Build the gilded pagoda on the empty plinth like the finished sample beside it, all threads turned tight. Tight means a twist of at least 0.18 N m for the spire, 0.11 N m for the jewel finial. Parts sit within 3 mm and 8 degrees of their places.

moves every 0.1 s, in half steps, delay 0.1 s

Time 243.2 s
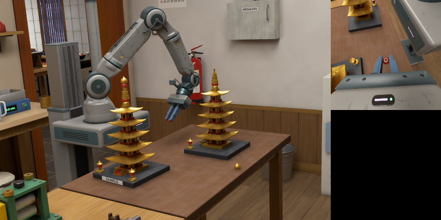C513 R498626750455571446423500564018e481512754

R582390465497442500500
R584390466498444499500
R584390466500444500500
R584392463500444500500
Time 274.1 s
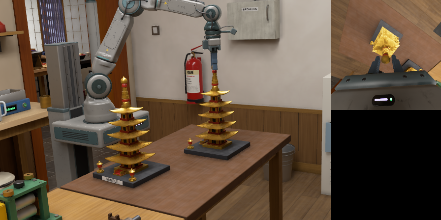C513 R547571727499600500513500401034e462498746

R498500499500394500500
R500500500500390500500
R500498500500390500500
R500498500500390500500
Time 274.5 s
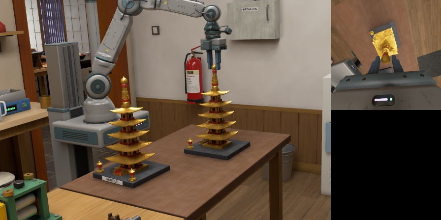C513 R547571727500600500578500437034e461497743

R500498500500388500500
R500500500500388500500
R500500500500390500500
R498500499499390502500
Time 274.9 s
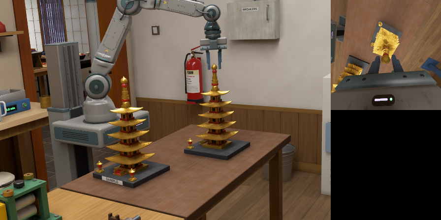C513 R547571726500600500599500511034e461497740

R500500500499390502500
R500500500500390500500
R500500500500390500500
R500500500500390500500
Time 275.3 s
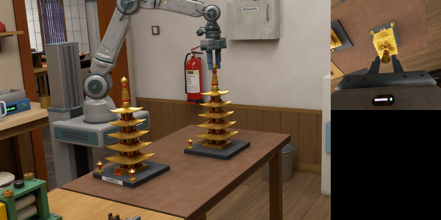C513 R547571726500600500563500578034e460497737

R500500500499388502500
R500500500499388502500
R500500500500390500500
R500500500500390500500
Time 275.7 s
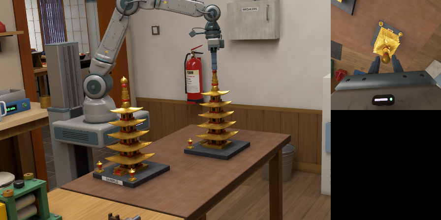C513 R547571727500600500489500599034e460497734

R500500500500390500500
R500500500499390502500
R500500500499390502500
R500500500500388500500
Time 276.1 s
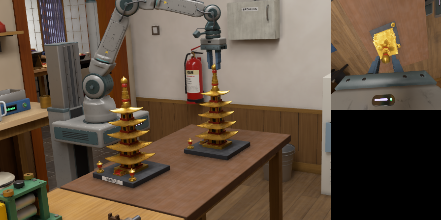C513 R547571726500600500422500562034e460497731

R500500500500390500500
R498500499500390500500
R500500500500390500500
R500500500500394500497
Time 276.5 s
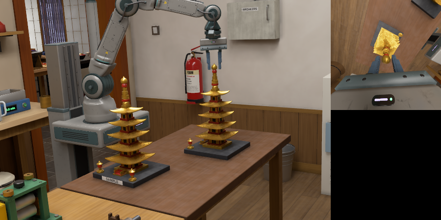C513 R547571726500600500401500489034e460497727

R500500500500414500500
R500500500500440500500
R500500500500470500500
R499500502500490500500
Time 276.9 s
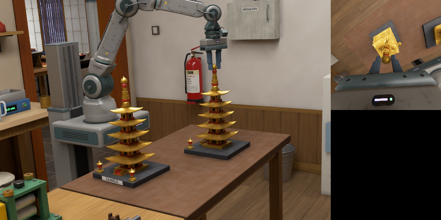C513 R547571726500600501416500446031e460498725

hold
R500500500500500500469
hold
hold
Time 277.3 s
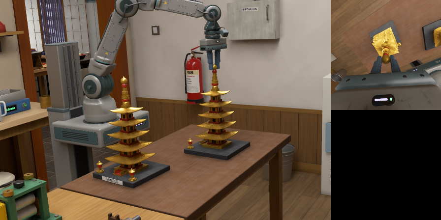C513 R547571727500600500416500445024e460498725

hold
R501500498500508500500
R501500498500544500500
R501500498500586500500
R501500498498608499500
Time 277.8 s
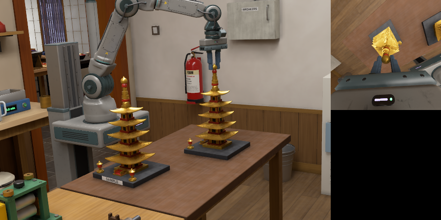C513 R547571727500600501404500472024e460498726

R501500498498614499500
R501500498501614498500
R501500498501614498500
R500500500500612500500
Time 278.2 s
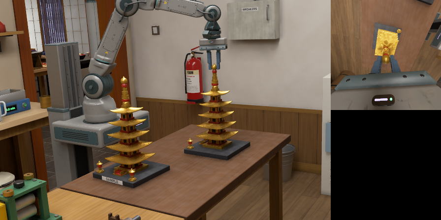C513 R547571727500600500413500550024e460497730

R500500500500612500500
R500500500500612500500
R498500499500614500500
R498500499500614500500e501498521
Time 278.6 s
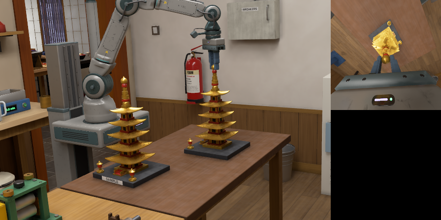C513 R547571727500600500475500597024e460497733

R498500499500612500500
R498500499500612500500
R498500499500614500500
R498500499500614500500
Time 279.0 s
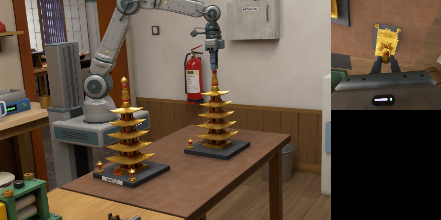C513 R547571726500600500553500585024e460497736

R500500500500612500500
R500500500500612500500
R500500500501614498500
R500500500501614498500
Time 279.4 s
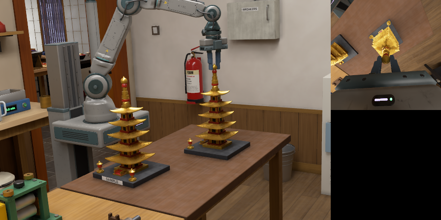C513 R547571726499600500598501522024e461497739

R500500500500614500500
R500500500500616500500
R500500500500610500500
R500500500500588500500
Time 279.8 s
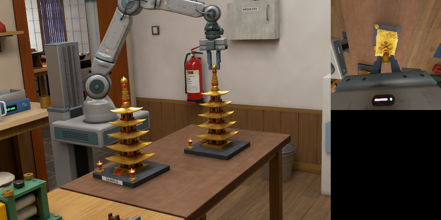C513 R547571727499600500584501446024e461497742

R501500498500562500500
R501500498498534499500
hold
hold
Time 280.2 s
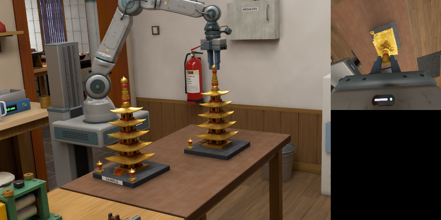C513 R547571727500600500565500424024e462497743

hold
R500500500500528500500
R500500500500552500500
R500500500500552500500
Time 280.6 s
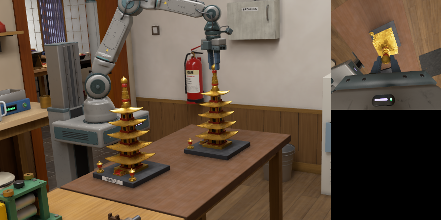C513 R547571727499600500551500414025e462497744

R501500498500536500500
R500500497500520500500
hold
hold
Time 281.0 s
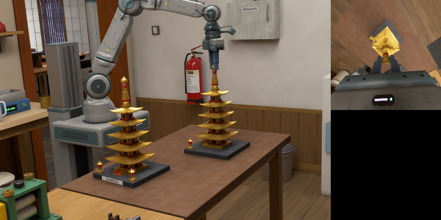C513 R547571727499600500535500406024e462498745

R501500498500524500500
R501500498501546498500
R501500498500548497500
R500500497498534499500
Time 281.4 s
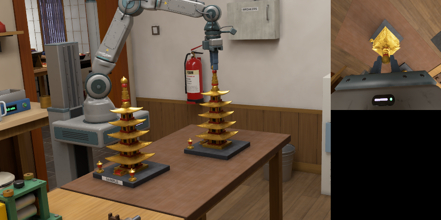C513 R547571727500600501513501401024e462498745

R498500499499518502500
hold
R501500498500502500500
hold
R501500498500502500521
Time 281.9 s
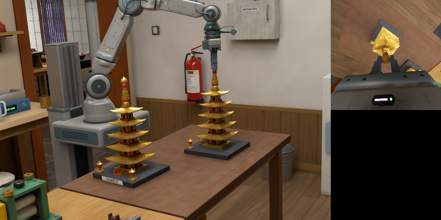C513 R547571727500600500505500400024e462498746

hold
hold
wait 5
R499500502
hold
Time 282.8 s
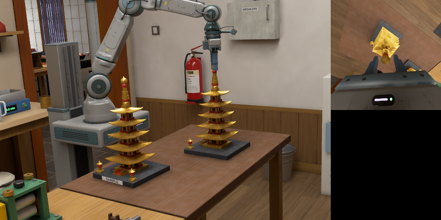C513 R547572726500600500504500400045e462498746

hold
hold
R498478499
R500452500
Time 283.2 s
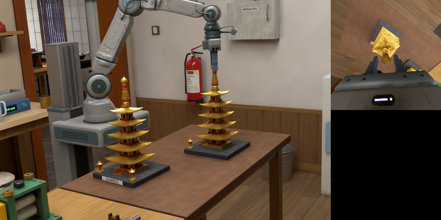C513 R547570727499600500504500400045e462498746

R500426500
R500418500
R500422500
R498438499
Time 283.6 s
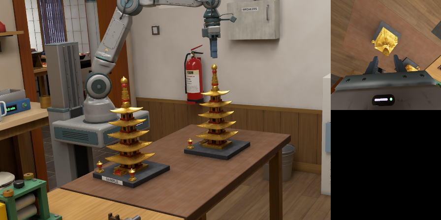C513 R547555727500600500504500400045e460497745

R500464500
hold
hold
hold
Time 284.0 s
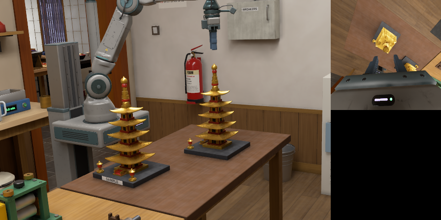C513 R547550727500600500504500400045e461497745

hold
hold
hold
hold
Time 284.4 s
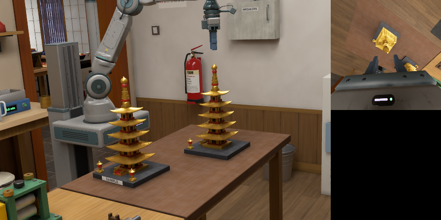C513 R547550727500600500504500400045e461497745

hold
hold
hold
hold
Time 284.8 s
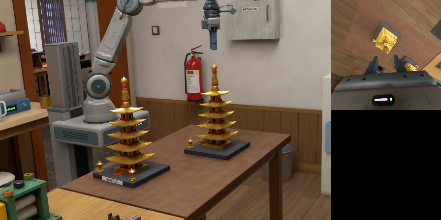C513 R547550727500600500504500400045e461497745

done
